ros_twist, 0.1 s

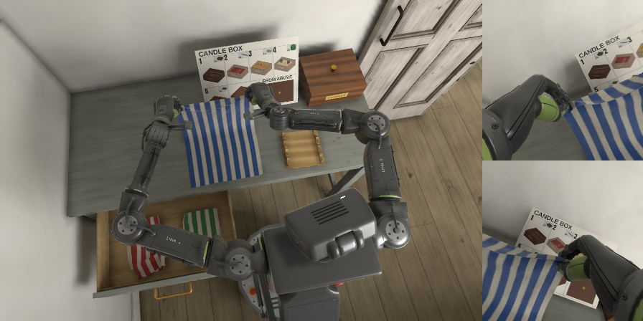R 632 77 1035, 43 29 -86, 90 -5 43, 0, tips 18 45 122, 24 56 126, 6 50 123, -10 43 56, -22 42 51. L 631 354 1042, 42 -25 -87, -90 -4 -43, 0, tips 17 -43 122, 23 -57 125, 6 -54 124, -10 -43 56, -22 -41 51. Base. Camera -18 210 2052, 36 -5 -93, -18 -98 -2

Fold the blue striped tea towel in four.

right_twist: {linear: {x: -0.069, y: 0.001, z: -0.030}, angular: {x: 0.00, y: 0.00, z: 0.00}}
right_gripper: {position: 0.000}
right_thumb: {thumb_x: 0.000, thumb_y: 0.000, thumb_z: 0.000}
right_index: {index_x: 0.000, index_y: 0.000, index_z: 0.000}
right_middle: {middle_x: 0.000, middle_y: 0.000, middle_z: 0.000}
right_ring: {ring_x: 0.000, ring_y: 0.000, ring_z: 0.000}
right_little: {little_x: 0.000, little_y: 0.000, little_z: 0.000}
left_twist: {linear: {x: -0.067, y: 0.005, z: -0.030}, angular: {x: 0.00, y: 0.00, z: 0.00}}
left_gripper: {position: 0.000}
left_thumb: {thumb_x: 0.000, thumb_y: 0.000, thumb_z: 0.000}
left_index: {index_x: 0.000, index_y: 0.000, index_z: 0.000}
left_middle: {middle_x: 0.000, middle_y: 0.000, middle_z: 0.000}
left_ring: {ring_x: 0.000, ring_y: 0.000, ring_z: 0.000}
left_little: {little_x: 0.000, little_y: 0.000, little_z: 0.000}
cmd_vel: {linear: {x: 0.000, y: 0.000}, angular: {z: 0.00}}
